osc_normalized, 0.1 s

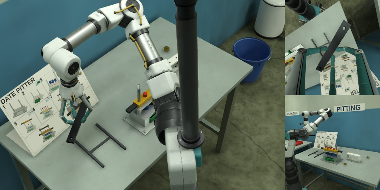R 416 -215 289, 1 0 -100, 97 -23 1, 29, tips 0 -26 199, 16 10 198, -15 10 198. Base. Camera 202 786 1503, -3 -68 -74, -100 4 0

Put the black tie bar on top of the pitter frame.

[-0.006, 0.006, 0.003, 0.002, 0.000, 0.010, 0.85, 0.000, -0.008, 0.006, -0.054, 0.023, -0.005, 0.042, 0.026, -0.007, 0.000, 0.000, 0.000]
